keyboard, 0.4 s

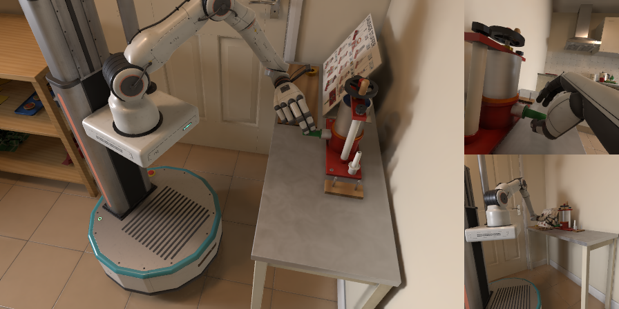R 271 783 899, 42 66 -62, -22 -59 -78, 45, tips 22 33 177, 34 100 178, 9 100 178, -14 57 94, -31 55 85. Base. Camera 1594, -1 71 70, 100 1 0

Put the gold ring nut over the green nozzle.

> d22 r27 w55 i4 q6 j3 z18 thumb 0 -3 0 index 0 3 0 middle 0 3 0
